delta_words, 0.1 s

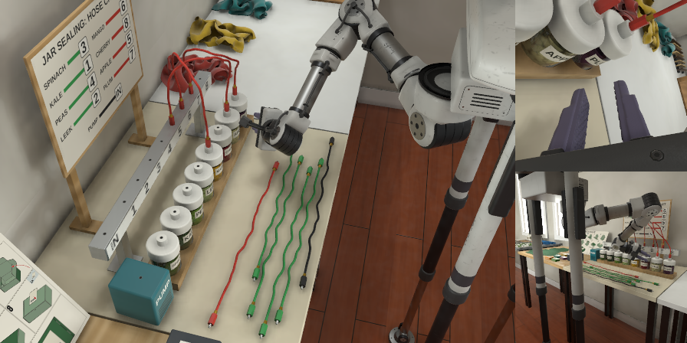R 1 964 1227, -32 42 85, 15 -87 48, 26. Base. Camera 1896, 0 69 73, 100 0 0

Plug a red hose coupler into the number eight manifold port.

R right 11 down 11 near 10 tipaway 4 cw 3 tipright 13 B500500500
